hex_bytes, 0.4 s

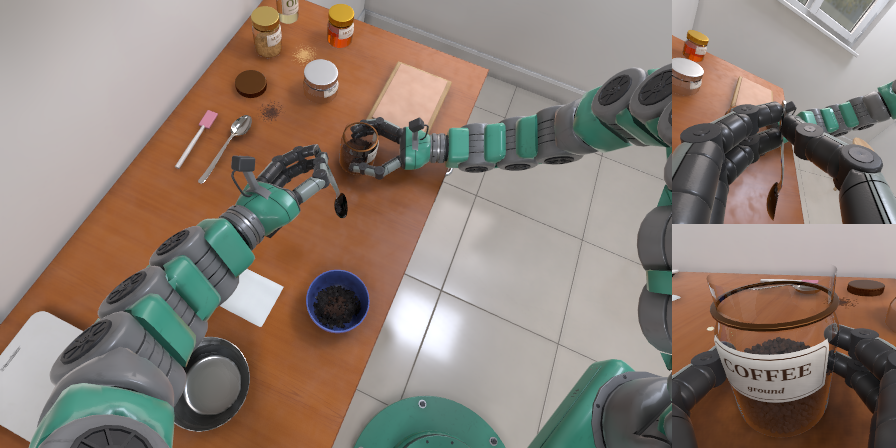R 86 731 504, -98 16 7, 7 0 100, 68, tips 0 -46 146, 12 38 146, -12 39 147. L 1 534 345, 59 18 79, 75 -47 -46, 0, tips 0 5 145, 12 -8 146, -12 -8 145. Camera 774, 5 91 41, 100 -6 0

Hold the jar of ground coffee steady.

8008008008008008009418008008008008008008008008009E866ABCD98A8E9731FFF800800800800800800800800800
